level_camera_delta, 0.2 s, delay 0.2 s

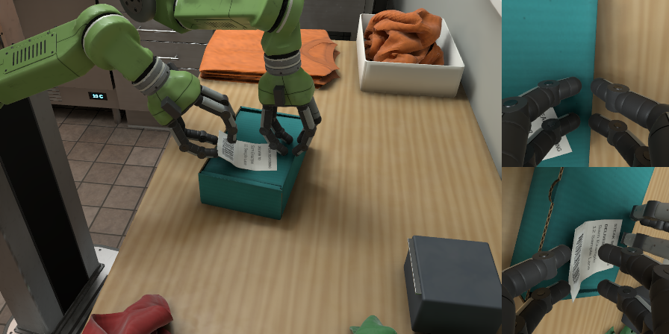R -54 496 702, 64 77 6, 76 -64 10, 22, tips 18 -19 147, 18 19 147, -18 19 147, -18 -22 147. L 75 526 726, 15 99 -5, 94 -15 -29, 7, tips 18 12 146, 18 -11 147, -18 -12 147, -18 11 146. Base. Camera 613, 0 63 78, 100 0 0

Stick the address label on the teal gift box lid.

R516518483500487507501t500500500i500500500m500500500r500504499 L504506500500500500503t500500500i500498502m500500501r500500500 B500500500
